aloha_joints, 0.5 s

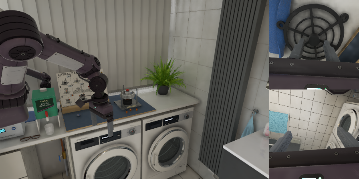R joints -6 132 3 128 -58 29 135, 366 -340 315, 0 0 -100, -9 100 0, 110. L joints 75 78 -112 61 -56 13 -5, 360 635 47, -2 0 -100, 99 11 -2, 46. Torso joints 903. Base. Camera 55 -948 739, 59 73 -34, 78 -63 0
[1.307, 1.353, -1.962, 1.072, -0.980, 0.235, -0.092, 0.42, -0.099, 2.310, 0.050, 2.242, -1.008, 0.510, 2.355, 1.00, 0.903, 0.000, 0.000, 0.000]

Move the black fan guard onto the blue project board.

[1.237, 1.305, -1.969, 1.021, -0.907, 0.266, -0.067, 0.42, -0.100, 2.310, 0.050, 2.242, -1.008, 0.510, 2.355, 1.00, 0.903, 0.000, 0.000, 0.000]
